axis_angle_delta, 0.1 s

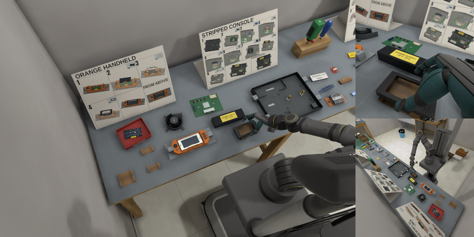R 355 -41 45, 0 59 -80, 100 0 0, 46, tips 13 -1 105, 12 79 105, 5 37 62. Base. Camera -50 472 1244, 42 -17 -89, -38 -92 -1

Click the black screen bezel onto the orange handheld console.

position: 0.1 0.1 -1.2; gripper: 4.6; thumb: 0.0 0.1 0.0; index: 0.0 0.0 0.0; middle: 0.0 0.0 0.0
base: 0.0 0.0 0.0
